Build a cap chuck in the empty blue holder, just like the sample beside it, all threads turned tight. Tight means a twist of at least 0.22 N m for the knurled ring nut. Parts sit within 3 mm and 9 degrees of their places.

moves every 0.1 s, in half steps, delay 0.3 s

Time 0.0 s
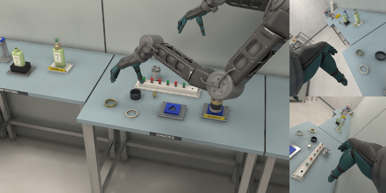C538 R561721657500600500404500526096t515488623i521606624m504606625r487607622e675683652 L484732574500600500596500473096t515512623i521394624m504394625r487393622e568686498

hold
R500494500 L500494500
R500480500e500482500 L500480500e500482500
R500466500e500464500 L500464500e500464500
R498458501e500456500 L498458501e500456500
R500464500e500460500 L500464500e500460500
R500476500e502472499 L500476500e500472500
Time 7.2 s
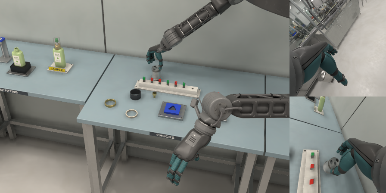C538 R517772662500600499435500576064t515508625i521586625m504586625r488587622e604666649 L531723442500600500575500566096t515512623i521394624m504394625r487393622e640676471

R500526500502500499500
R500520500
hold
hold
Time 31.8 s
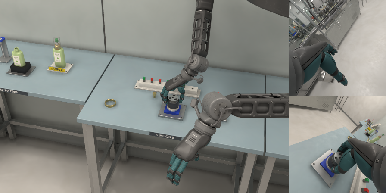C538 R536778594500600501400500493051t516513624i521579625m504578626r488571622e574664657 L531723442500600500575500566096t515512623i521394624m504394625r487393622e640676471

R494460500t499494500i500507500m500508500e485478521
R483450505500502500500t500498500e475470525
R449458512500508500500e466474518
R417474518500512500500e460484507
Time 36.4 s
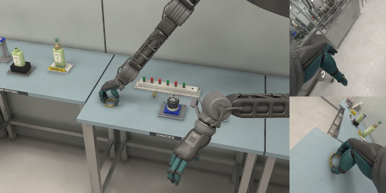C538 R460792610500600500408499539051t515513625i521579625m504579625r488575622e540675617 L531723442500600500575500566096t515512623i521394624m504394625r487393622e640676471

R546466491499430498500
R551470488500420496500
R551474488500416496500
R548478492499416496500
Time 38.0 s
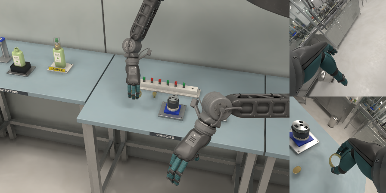C538 R494773604499600506510507401051t515513624i521578625m504579625r488572622e529647648 L531723442500600500575500566096t515512623i521394624m504394625r487393622e640676471

R541488490503418501500
R542488492503418501500
R542488492503418501500
R544490491503418501500
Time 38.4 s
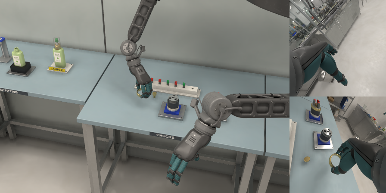C538 R502770603494600506565508425051t515513624i521578625m504579625r488572622e525646645 L531723442500600500575500566096t515512623i521394624m504394625r487393622e640676471

R544490491501418502500
R546490491501418502500
R548490492501418502500
R550492491501418502500
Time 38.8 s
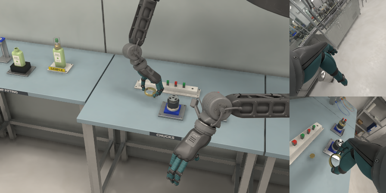C538 R512768601490599502597510477051t515513624i521578625m504579625r488572622e522645642 L531723442500600500575500566096t515512623i521394624m504394625r487393622e640676471

R552494490501420502500
R555494491501422502500
R552498490498430501500
R548504492498440501500
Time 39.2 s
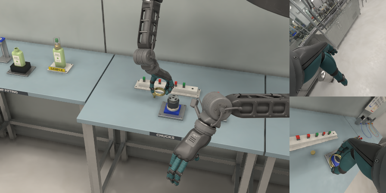C538 R522766599489599495592512537051t515513624i521578625m504579625r488572622e520645640 L531723442500600500575500566096t515512623i521394624m504394625r487393622e640676471

R534510493500458500500
R522514496500474500500
R508510499500486500500
hold
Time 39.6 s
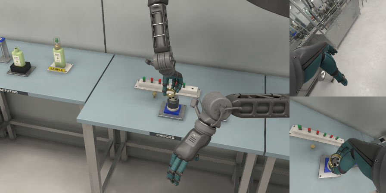C538 R533766597492599489560514579051t515513624i521578625m504579625r488572622e520647637 L531723442500600500575500566096t515512623i521394624m504394625r487393622e640676471

hold
hold
R504506499499500503500
R506512498
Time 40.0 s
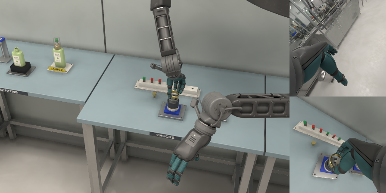C538 R536768596493599488549514586051t515513624i521578625m504579625r488572622e521650636 L531723442500600500575500566096t515512623i521394624m504394625r487393622e640676471

R505512496
R499510496
R496510495507500497500
R498512494514500492500
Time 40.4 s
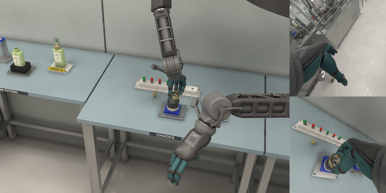C538 R537769596492599488549515586051t515513624i521578625m504579625r488572622e521651635 L531723442500600500575500566096t515512623i521394624m504394625r487393622e640676471

R497512493515500490500
R497510497514500492500
hold
R500500500502500499500
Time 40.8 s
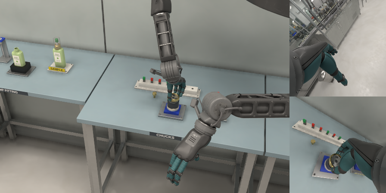C538 R536772595496600494550507587051t515513624i521578625m504578625r488572622e522654632 L531723442500600500575500566096t515512623i521394624m504394625r487393622e640676471

hold
R500500500500500500500
R500500500500504500500
R500500500500524500500t501521497i500488499m500492499
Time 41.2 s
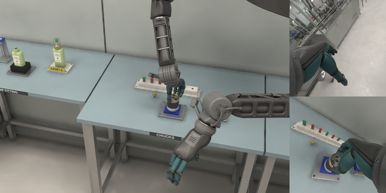C538 R536773595499600499550501587051t515512624i521578625m504578625r488572622e522656628 L531723442500600500575500566096t515512623i521394624m504394625r487393622e640676471

R501502502500548500500
R500502500500578500500
R502502499500600500500
R502502499498610501500
R502502499498614501500
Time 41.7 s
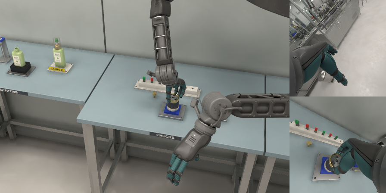C538 R536773595499600500564501577051t515512624i521578625m504578625r488572622e522656629 L531723442500600500575500566096t515512623i521394624m504394625r487393622e640676471

R502502499498614501500
R501502497500614500500
R501502497500614500500
R501502497499614503500t503521497i499488498
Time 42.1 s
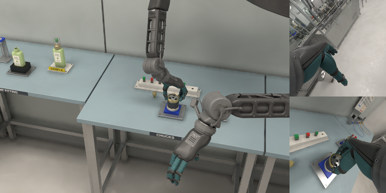C538 R537773595499600501600501509051t515512624i522578626m504578625r488572622e525652639 L531723442500600500575500566096t515512623i521394624m504394625r487393622e640676471

R501502497499612503500
R499502496498610501500
R499502496500602500500
R501502497500594500500
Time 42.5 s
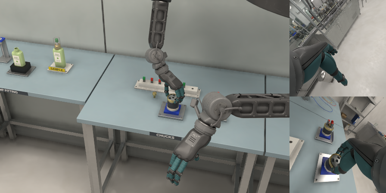C538 R537773594500600501573501432051t515512624i522578626m504578625r488572622e530647650 L531723442500600500575500566096t515512623i521394624m504394625r487393622e640676471

R501502497501592502500
R502502499501596502500
R501502497498600501500
R501502502500606500500e686550498
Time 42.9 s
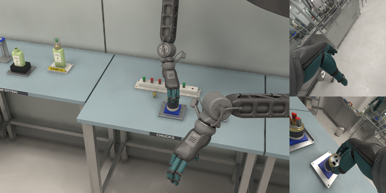C538 R537773594502600501506500400051t516512624i521578625m504578625r488572622e542646659 L531723442500600500575500566096t515512623i521394624m504394625r487393622e640676471

R501502502501608502500e681552470
R501502502501608502500e663552445
R499502503501610502500e652552417
R501502502502612499500e628550398
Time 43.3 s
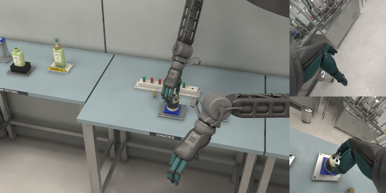C538 R536773593502600500438501422051t515512624i521578625m504578625r488572622e574654665 L531723442500600500575500566096t515512623i521394624m504394625r487393622e640676471

R503504501502612499500e572546410
R503504501502614499500e516544431
R503502501503608501500e480544448
R504502499500584500500e465536466
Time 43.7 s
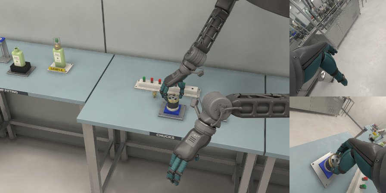C538 R536773594501600498400501491051t516512624i521578625m504578625r488572622e605665649 L531723442500600500575500566096t515512623i521394624m504394625r487393622e640676471

R502502499500554500500t500521497e466522483
R502502499502526499500
hold
hold
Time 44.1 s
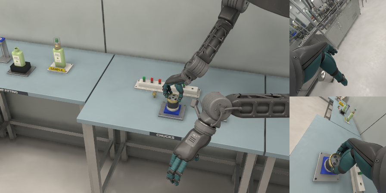C538 R535773594500600498421501561051t516512624i521578625m504578625r488572622e604673639 L531723442500600500575500566096t515512623i521394624m504394625r487393622e640676471

R502502499499500498500
hold
hold
Rt500516498i500491499m500494499e488500509
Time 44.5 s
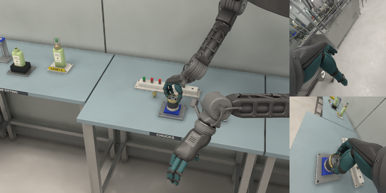C538 R535773594499600499429500570051t516512624i521578625m504578625r488572622e602674637 L531723442500600500575500566096t515512623i521394624m504394625r487393622e640676471

Rt500505500i500497500m500498500
Rt500499500i500501500m500501500r500501500e488500509
R501502497500494500500t500497500i500503500m500503500r500504500
R501502497500476500500t500495500i500505500m500505500r500506500
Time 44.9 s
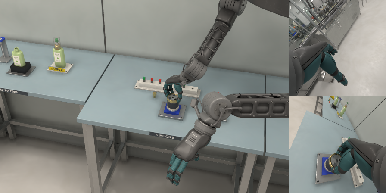C538 R535773594500600499429501570051t516512624i521578625m504578625r488572622e601674638 L531723442500600500575500566096t515512623i521394624m504394625r487393622e640676471

R499502498500452500500t499493500i500509500m500509500r500514500
R497500499500422500500t499496500m500507500r500513500
R499498498500400500500t499499500i499504500m500504500e427446587
R502500499500390500500r500503499
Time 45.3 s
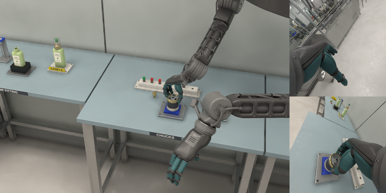C538 R536773594500600499424501565058t516509624i522581626m504581625r488576622e599673641 L531723442500600500575500566096t515512623i521394624m504394625r487393622e640676471

R502500499499386498500t500501500i500499500
R503500497499386498500t500501500i500499500e392440553
R502500499498386501500
R500500500498386501500
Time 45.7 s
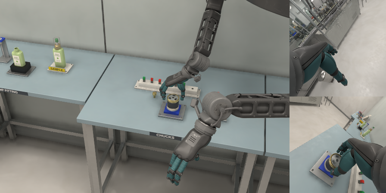C538 R536773594500600500400500503068t515505625i521588626m504588626r488588622e585663657 L531723442500600500575500566096t515512623i521394624m504394625r487393622e640676471

R502500499499386498500
R500500500499388498500
R501500502499388498500
R503500501500386500500e462510480
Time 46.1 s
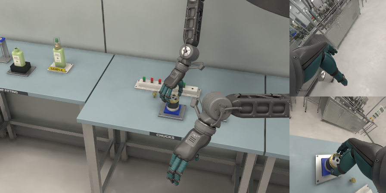C538 R537773594500600500431500427067t515506624i521587626m504588626r488588621e565652665 L531723442500600500575500566096t515512623i521394624m504394625r487393622e640676471

R498500501500386500500
R498500501500388500500
R498500501499388498500
R498500501499386498500
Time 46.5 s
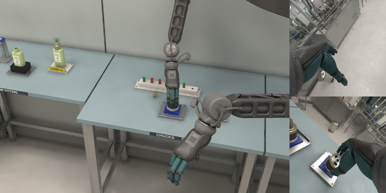C538 R537773594500600500509500400067t515506624i521587626m504588626r488588621e555651663 L531723442500600500575500566096t515512623i521394624m504394625r487393622e640676471

R497500499500386500500
R497500499500388500500
R497500499502388499500
R497500499502386499500
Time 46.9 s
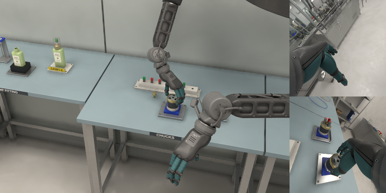C538 R537774595500600499580500440067t515506624i521587626m504588626r488588621e543655654 L531723442500600500575500566096t515512623i521394624m504394625r487393622e640676471

R497500497500386500500
R496500495500386500500
R496500495500392500500
R498500494500418500500
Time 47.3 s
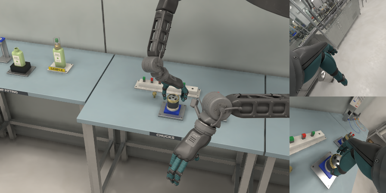C538 R537774596500600500598500519067t515506624i521587626m504588626r488588621e535660642 L531723442500600500575500566096t515512623i521394624m504394625r487393622e640676471

R500500496500448500500
R499500496500474500500
hold
hold
